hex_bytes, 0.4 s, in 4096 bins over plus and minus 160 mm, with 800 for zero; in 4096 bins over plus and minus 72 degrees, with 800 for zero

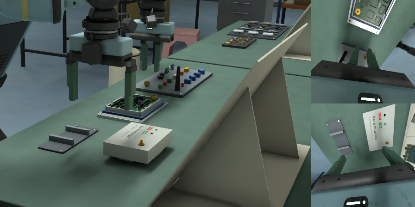R -92 298 959, 1 100 0, 92 -1 -38, 109. L 2 327 1363, 0 100 -1, -97 0 26, 24. Base. Camera 412, 1 30 95, 100 -5 0

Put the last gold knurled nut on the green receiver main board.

8008008008008008000176DD86982580280147CC8D800800800
